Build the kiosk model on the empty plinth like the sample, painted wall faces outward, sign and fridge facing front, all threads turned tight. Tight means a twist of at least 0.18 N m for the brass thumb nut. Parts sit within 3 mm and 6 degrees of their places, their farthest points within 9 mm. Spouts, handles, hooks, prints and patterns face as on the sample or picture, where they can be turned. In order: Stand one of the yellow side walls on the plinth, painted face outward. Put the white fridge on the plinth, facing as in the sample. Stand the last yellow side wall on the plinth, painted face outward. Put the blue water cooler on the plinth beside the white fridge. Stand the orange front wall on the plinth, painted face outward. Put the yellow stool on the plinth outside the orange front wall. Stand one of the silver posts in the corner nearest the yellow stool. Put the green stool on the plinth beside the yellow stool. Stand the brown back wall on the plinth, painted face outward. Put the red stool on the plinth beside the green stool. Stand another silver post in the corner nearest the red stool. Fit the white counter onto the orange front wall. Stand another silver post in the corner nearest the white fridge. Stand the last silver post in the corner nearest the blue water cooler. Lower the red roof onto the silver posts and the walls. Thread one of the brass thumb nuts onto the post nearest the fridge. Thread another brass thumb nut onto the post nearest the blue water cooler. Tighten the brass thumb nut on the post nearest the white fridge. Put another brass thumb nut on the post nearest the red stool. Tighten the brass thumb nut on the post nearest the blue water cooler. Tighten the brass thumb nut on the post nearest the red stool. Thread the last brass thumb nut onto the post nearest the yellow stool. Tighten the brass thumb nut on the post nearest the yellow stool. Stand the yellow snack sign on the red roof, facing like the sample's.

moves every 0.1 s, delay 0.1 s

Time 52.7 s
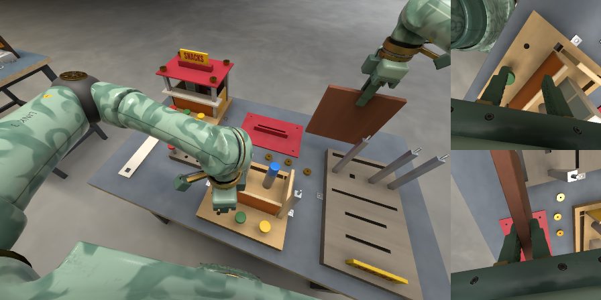C553 R587579356500600500464500407015e600534285 L491608296499600500499500600052e422549318

R439496497 L454494536e444496482
R439497491 L455498538
R440498486 L458501541
R443500481 L461503543
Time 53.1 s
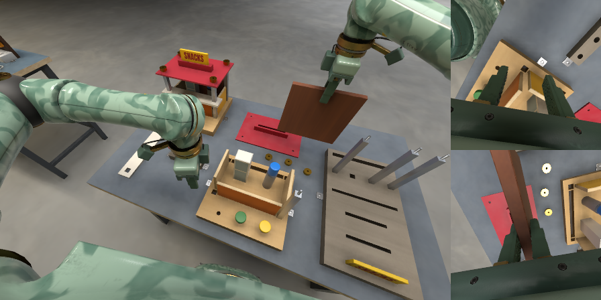C553 R560579352500600500464500407015e593532288 L472607314499600499499501600052e400548309

R445504475 L465506545501500500500
R448507471 L468509546
R453513469 L470512548
R459519470 L472516548
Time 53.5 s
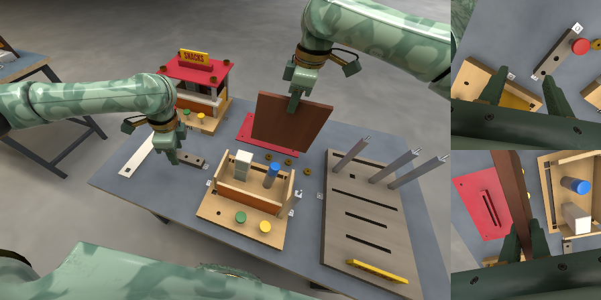C553 R540582342500600500464500407015e590532290 L459610331500600499499501600052e393549304

R471525477 L478522543
R484529484 L484526535
R492525488 L491526521
R496518490 L497521509
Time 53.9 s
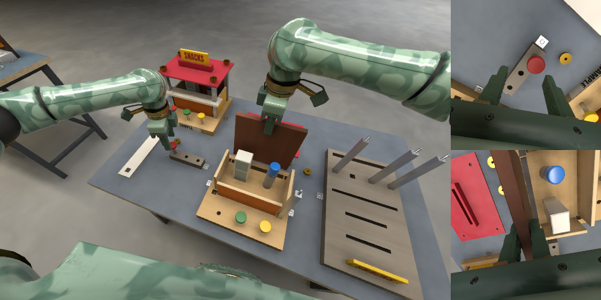C553 R529593333500600500464500407015e588538291 L451620348499600499499501600052e395554304

R499509493 L499512502
R500502497 L500504500
hold
hold
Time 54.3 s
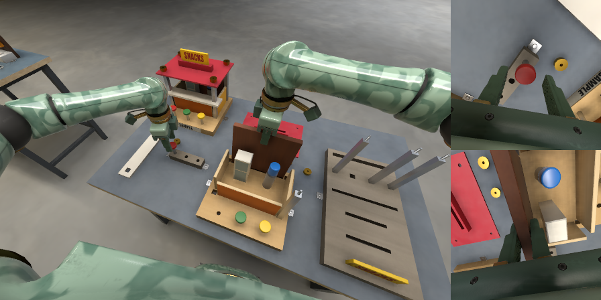C553 R528597331500600500464500407015e588540291 L450625350499600500499500600052e396556304

hold
hold
L501499499
L501499498
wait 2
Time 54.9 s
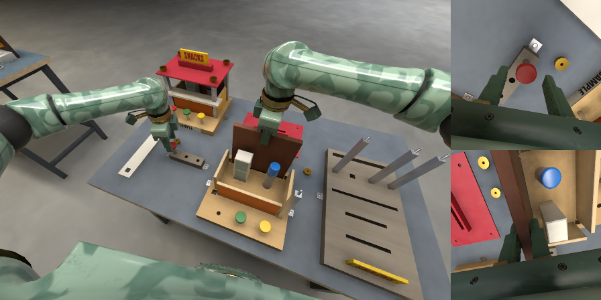C553 R528597331500600500464500407015e588540291 L450625350499600500499500600052e396556304

hold
R500499499 L500501500
R500500499 L500503500
R500502500 L500504499
R500503500 L500505499
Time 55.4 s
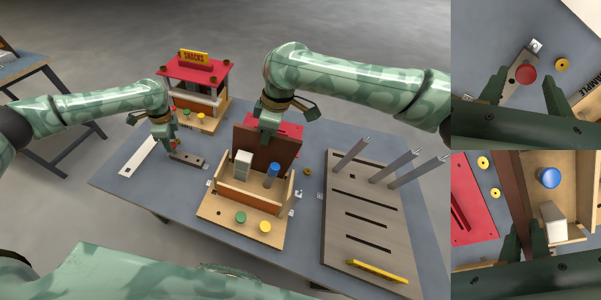C553 R528598331500600500464500407015e588540291 L450626350499600500499500600052e396557304

R500503499 L500505500
R500503499 L500505500500500499500
R500503499 L500505500
R500504500 L499505500
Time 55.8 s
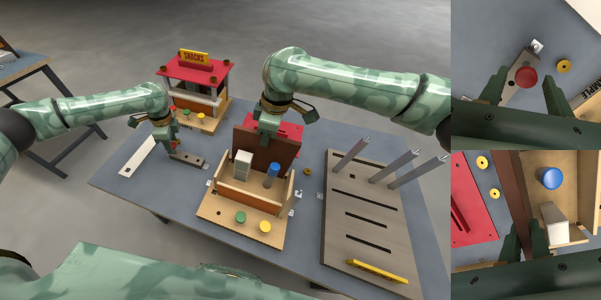C553 R528600331500600500464500407015e588542291 L450628350500600500499500600052e396558304

R500504500 L500504499
R500505499
R500505499 L500500499500500500460
R500506500 L500499500500500500460
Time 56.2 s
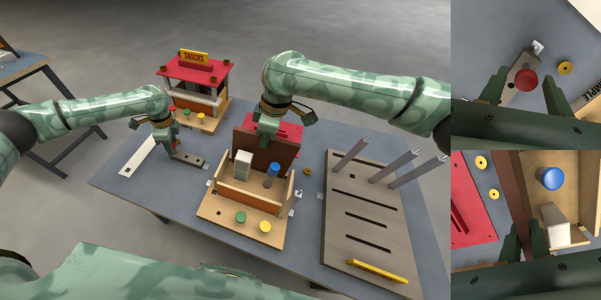C553 R528602331500600500464500407015e588543291 L450630350500600500499500600032e396559304

R500506500 L500499500500500500460
R500505500 L500499500500500500490
R500505499 L500499500500500500490
R500505499 L500499500500500500490
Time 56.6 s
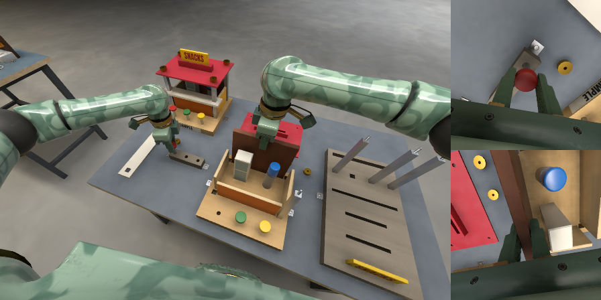C553 R528604331500600500464500407015e588544291 L450629350500600500499500600030e396559304

R500504500
R500503500
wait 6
L499500500
L499500501
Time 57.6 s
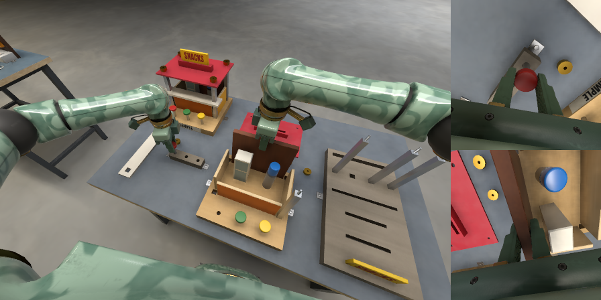C553 R528604331500600500464500407015e588544291 L450630350500600500499500600030e396559304

hold
hold
R500502500500500500516 L500489500
R500500500 L500478500
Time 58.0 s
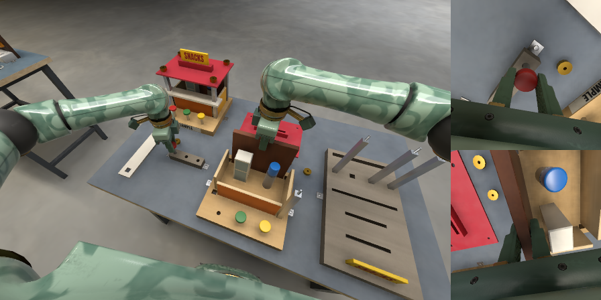C553 R528605331500600499464499407031e588545291 L450628350500600499499501600030e396558304

L502471498
R500496499 L505468493
R500487499 L514470480
R501477499 L523477468
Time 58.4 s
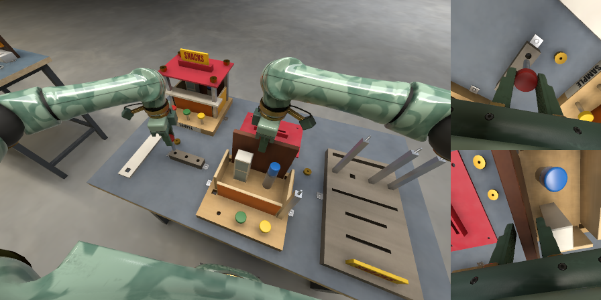C553 R528602331500600499464499407031e588543291 L453615346500600500499500600030e394552304

R506471499 L531483459
R514470498 L535488454
R530473495 L536493453
R544477493 L537496452
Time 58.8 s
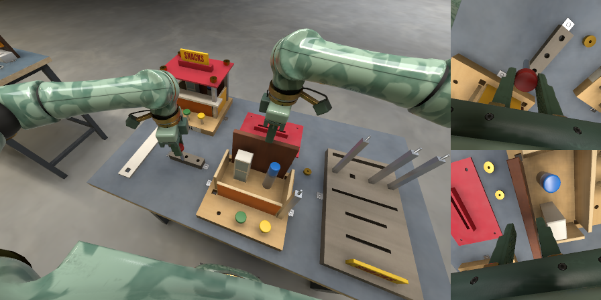C553 R535590330500600500464500407031e595535288 L467609327500600500499500600030e398549307

R552482493 L537499451
R554485493500500500509 L537501451
R555487492 L536505452
R556489492 L535509453
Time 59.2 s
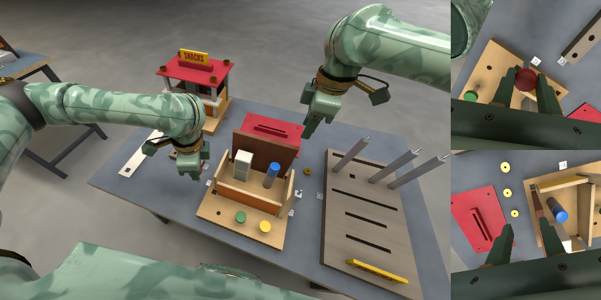C553 R561582327499600500464500407040e611532276 L485611303500600500499500600030e411550314

R557491493 L531517459
R557492492 L525524467
R556493492 L514524480
R556493492 L506521491
